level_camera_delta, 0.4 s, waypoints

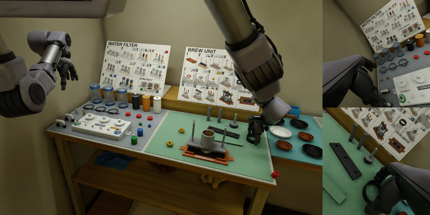R 425 550 763, 0 100 0, 15 0 99, 69, tips 15 5 125, 24 88 126, 5 89 125, -11 41 66, -27 38 59. L -408 333 863, 0 100 0, -3 0 -100, 96, tips 15 12 123, 26 -105 124, 5 -106 125, -16 -106 122, -40 -102 103. Base. Camera 569, 0 47 88, 100 -1 0

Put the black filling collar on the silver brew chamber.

R500502500500500500496t500502500i500498500m500497500r500500500l500500499 L500500500 B500500500
